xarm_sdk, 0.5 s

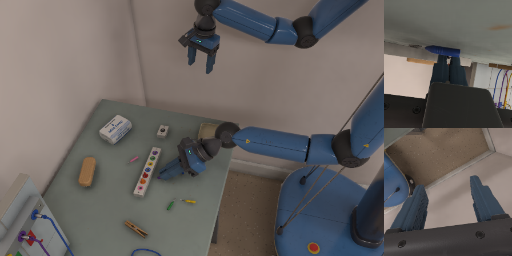R 605 -72 139, 8 4 -100, 94 -33 6, 60. L 620 298 18, 74 41 -54, -48 87 0, 6. Camera 357 895 955, 19 -63 -75, -97 -26 -2
right.set_servo_cartesian([605.2, -71.8, 138.5, 176.3, -3.8, 70.7])
right.set_gripper_position(543)
left.set_servo_cartesian([620.1, 297.5, 18.2, -180.0, 57.6, -151.0])
left.set_gripper_position(50)

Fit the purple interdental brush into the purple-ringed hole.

right.set_servo_cartesian([605.5, -71.4, 138.5, 176.3, -3.8, 70.7])
left.set_servo_cartesian([621.2, 296.7, 39.6, -165.5, 53.5, -130.4])
left.set_gripper_position(56)
